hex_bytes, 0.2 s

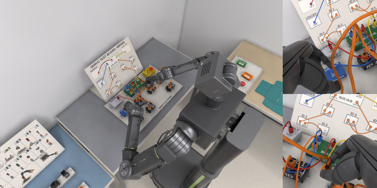R 23 1156 817, -30 90 -31, -72 0 69, 2, tips 13 28 105, 13 48 106, 6 37 53, -9 36 47, -18 35 42. L -72 1132 641, 22 94 27, 76 1 -65, 18, tips 13 -18 104, 13 -60 105, 6 -36 62, -8 -34 54, -18 -32 49. Base. Camera 2067, -1 84 55, 100 2 0

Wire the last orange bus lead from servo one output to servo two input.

7FE8067FE802802818FFF80080080080080080080080080080080080080080080092075892C803784807C8C800800800800800800800800800800800800800800800800800800
